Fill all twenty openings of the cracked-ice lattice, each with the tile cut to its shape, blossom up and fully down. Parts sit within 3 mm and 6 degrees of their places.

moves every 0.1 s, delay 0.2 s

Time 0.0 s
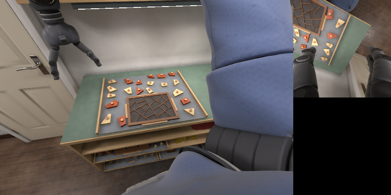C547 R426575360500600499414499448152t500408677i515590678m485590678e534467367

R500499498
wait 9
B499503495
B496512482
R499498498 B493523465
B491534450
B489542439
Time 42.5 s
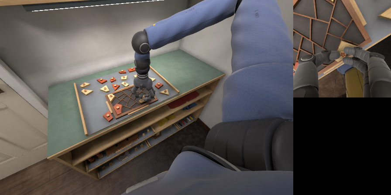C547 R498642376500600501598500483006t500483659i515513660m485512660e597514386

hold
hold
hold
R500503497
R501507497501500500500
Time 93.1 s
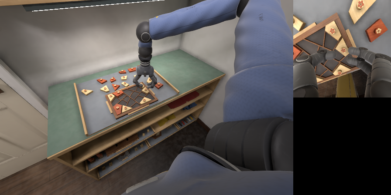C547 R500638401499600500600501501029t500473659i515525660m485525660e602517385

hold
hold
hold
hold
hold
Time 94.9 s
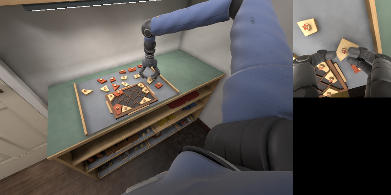C547 R508643434500600499600500507029t500473659i515525660m485525660e599520387

hold
hold
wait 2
R501504498t500506500i500495500m500495500
R502510498
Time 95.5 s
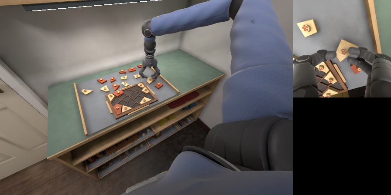C547 R508643434500600500600500507029t500473659i515525660m485525660e599520387

R502511498t500506500
R501508499i500495500m500495500
R500503499t500502500i500495500m500495500
R500500499t500502500i500495500
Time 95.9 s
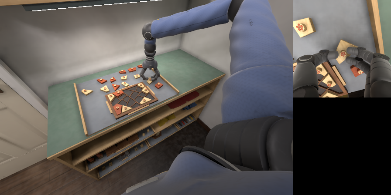C547 R509648433500600500600500507018t500480659i515520660m485520660e599522388

Rt500503500i500495500m500495500
Rt500504499i500495500m500495500
Rt500504499i500495500m500495500
Rt500499500i500495500m500501500
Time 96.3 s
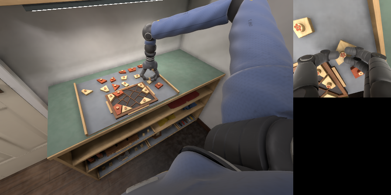C547 R509648434500600500600500507009t500482659i515514660m485514660e600522388

Rt500500499i500500499m500499499
Rt500502498i500500499m500498498
R499498498m500498499
R499497498t500502499
R500495499
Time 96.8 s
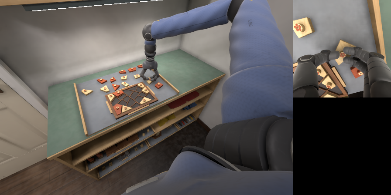C547 R509648434500600500600500507008t500483658i515512659m485514660e599522388

R500493499
R500490499i500499500
R499487498t500501500m500499500
R499484498
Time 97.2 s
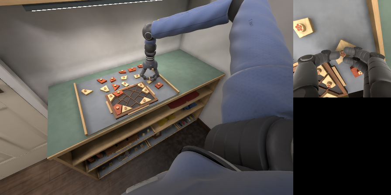C547 R509647434500600500600500507006t500484658i515512660m485513659e600522387

R499485499m500499500
R500488499t500501500i500499500m500498500
R500491499
hold
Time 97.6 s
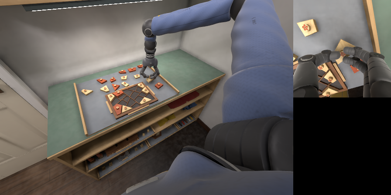C547 R509642434500600500600500507006t500484658i515512660m485512660e601520386

Ri500498499
Rt500502499
hold
R499496498m500498499
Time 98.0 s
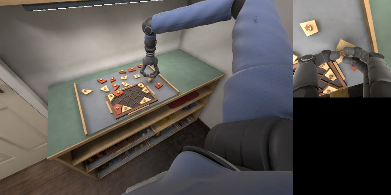C547 R509640434500600500600500507005t500484658i515511660m485512660e601519386

R495490495500505500500e497496500
R489485490500511500500e493494501
R479488483500522500500e488497504
R471495476499531499500e483501507
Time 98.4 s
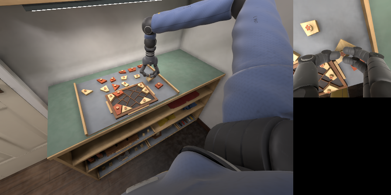C547 R508638432500600500600500502005t500484658i515511660m485512660e600517386

R466499471498537499500e477506510
R463499470498540499500e476506510
R462498469499541499500e476504509
R463499469499541499500e474506509
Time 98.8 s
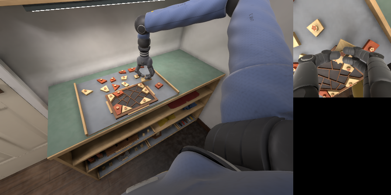C547 R496636423501600498591498458005t500484658i515511660m485512660e591518389

R463498469499541499500e474507509
R463499469498541499500e472507509
R463499470498540499500e471506508
R469503474499534499500e471496504
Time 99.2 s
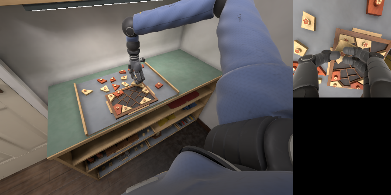C547 R481636410501600496552496414005t500484658i515511660m485512660e580519393

R477506480499526499500e476493502
R486507487499516499500
R493508493499508500500
R497506498500503501500
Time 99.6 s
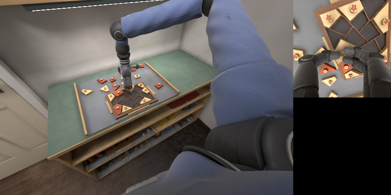C547 R469639401502600494509494401005t500484658i515511660m485512660e569518394

hold
hold
R500498498500500500500
hold
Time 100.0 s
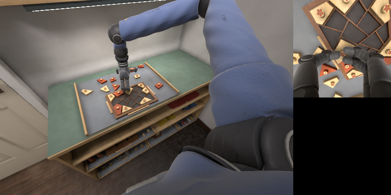C547 R468641400501600494505494400005t500484658i515511660m485512660e569519395

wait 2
R500503498
R501508497
R501510498
R500508499
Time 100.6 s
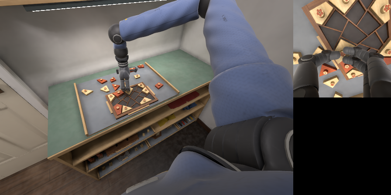C547 R468642400501600494505494400005t500484658i515511660m485512660e569520395

R500505499
R500503498
hold
hold
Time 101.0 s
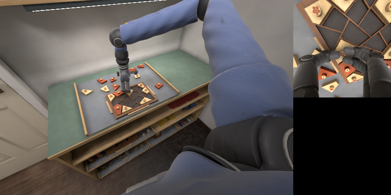C547 R468646400501600493505493400005t500484658i515511660m485512660e569522395

hold
Rt500501500i500501500m500500499
Rt500497500i500506500m500505500
Rt500491502i500512501m500511500
Rt500489502i500514501m500513500
R499498499t500492500m500510500
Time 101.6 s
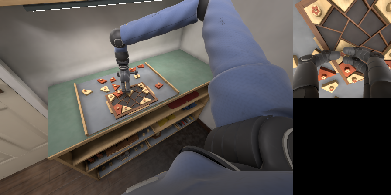C547 R468646400501600494505493400011t500481658i515515659m485515660e569522396

Ri500505500
hold
R500497499
R500492499
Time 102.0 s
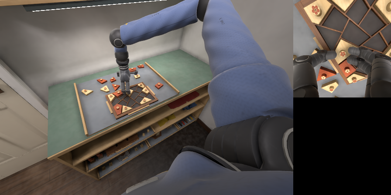C547 R468646400501600494505493400029t500474658i515525660m485525660e569522396

R499487499
R495487501
R489490505501501500500
R477494511502502500500e477496501
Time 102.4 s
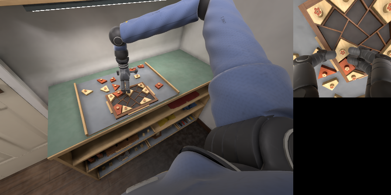C547 R468643400501600494505494400029t500473658i515525660m485525660e569521395

R467496517502503500500e467497502
R459498521503504500500e460501503
R458501523504504500500e459504503
R464503520504504501500e464506502
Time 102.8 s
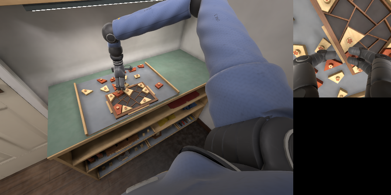C547 R456641407501600496500496400029t500473658i515525660m485525660e556519396

R473504514503503501500
R484503508
R492501504
hold
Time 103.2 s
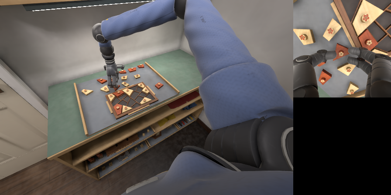C547 R444643414501600499496499400029t500473658i515525660m485525660e545520396

R499499499
R499499499501500500500
hold
hold
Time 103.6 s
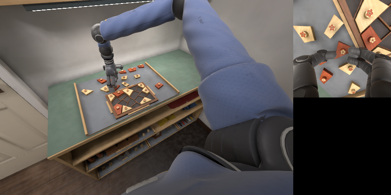C547 R443644415500600500496500400029t500473658i515525660m485525660e544521396

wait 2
R500504498t500506500i500495500m500495500
R500510498
R500512498i500495500
R500509499t500503500i500495500m500495500
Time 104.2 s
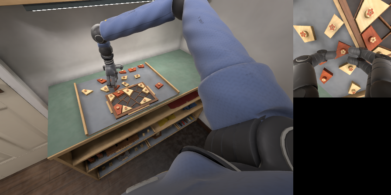C547 R443645414500600500496500400025t500476658i515523660m485523660e544522396

R500504498t500502500i500495500m500495500
R500501498t500502500i500495500
Rt500503500i500495500m500495500
R500498499t500504500i500495500m500495500
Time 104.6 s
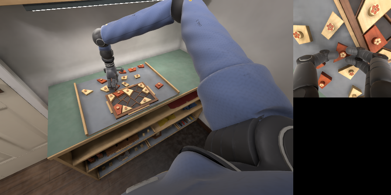C547 R443649414500600500496500400015t500480659i515517660m485518660e543524397

Rt500504500i500495500
Rt500499500i500495500m500495500
Rt500500499i500499499m500499499
Rt500502498
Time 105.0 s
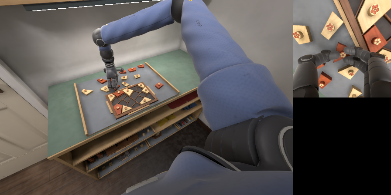C547 R443649414500600500496500400008t500483659i515512661m485513660e543524397

R499498499
Rt500504499i500499500m500498500
R500496499i500498499m500497499
R500494498
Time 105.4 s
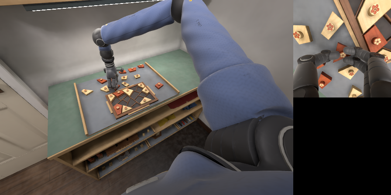C547 R443648414500600500496500400007t500483658i515513660m485513660e543524397

R500489498i500497499
R500486498
R499485499
R499486499
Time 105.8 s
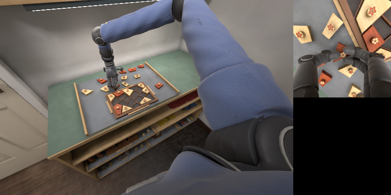C547 R443645414500600500496500400006t500484659i515512660m485513660e544522396

R499488499
R500491499
R500494498
hold
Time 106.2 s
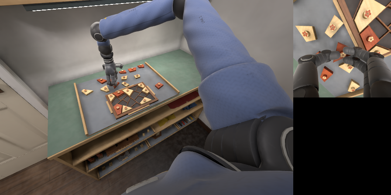C547 R443641414500600500496500400006t500484659i515511660m485513660e545520396

hold
R500499499
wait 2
R503495498500505500500e503499500
R508493497500511500500e509499500
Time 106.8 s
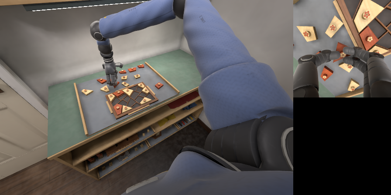C547 R443640414500600500496500400006t500484659i515511660m485513660e545520396

R517494496501521500500e518502501
R525497495500530500500e527510503
R532498495500538501500e534509502
R536499494500543500500e534498498
